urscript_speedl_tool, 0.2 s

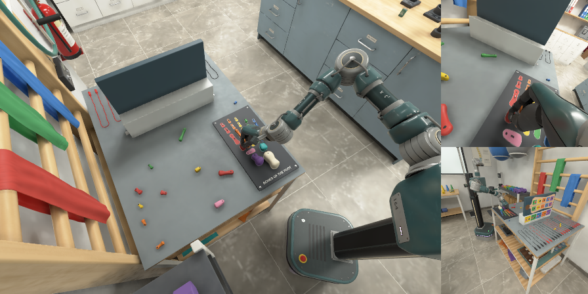R 86 845 478, -26 95 -16, -54 -1 84, 0, tips 15 41 124, 17 50 125, 6 44 68, -10 41 60, -21 40 54. Base. Camera 1692, -2 88 48, 100 2 0

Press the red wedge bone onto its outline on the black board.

speedl(in_tool([-0.007, 0.000, 0.008, -0.01, -0.02, 0.02]), a=5)
rq_move(253)
set_thumb([0.000, 0.000, 0.000])
set_index([0.000, 0.000, 0.000])
set_middle([0.000, 0.000, -0.009])
set_ring([0.000, 0.006, -0.013])
set_little([-0.002, 0.006, -0.009])
set_base([0.000, 0.000, 0.00])
